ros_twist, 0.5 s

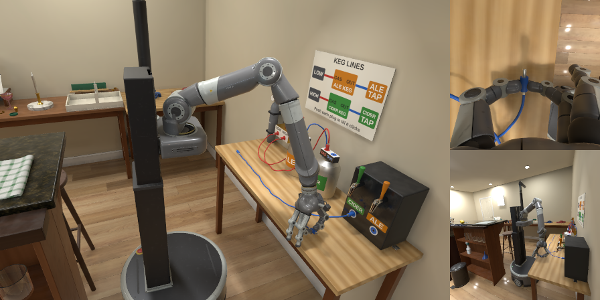R 523 -418 796, 8 -32 -94, -99 -12 -4, 8, tips 0 -18 156, 30 94 177, 0 13 159, -30 95 176. Base. Camera -102 -1112 1610, 28 84 -47, 95 -30 4

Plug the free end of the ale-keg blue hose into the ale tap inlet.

twist: {linear: {x: -0.024, y: -0.020, z: 0.002}, angular: {x: -0.17, y: -0.07, z: 0.69}}
gripper: {position: 0.000}
thumb: {thumb_x: 0.000, thumb_y: 0.000, thumb_z: 0.000}
index: {index_x: 0.000, index_y: 0.000, index_z: 0.000}
middle: {middle_x: 0.000, middle_y: 0.000, middle_z: 0.000}
ring: {ring_x: 0.000, ring_y: 0.000, ring_z: 0.000}
cmd_vel: {linear: {x: 0.000, y: 0.000}, angular: {z: 0.000}}
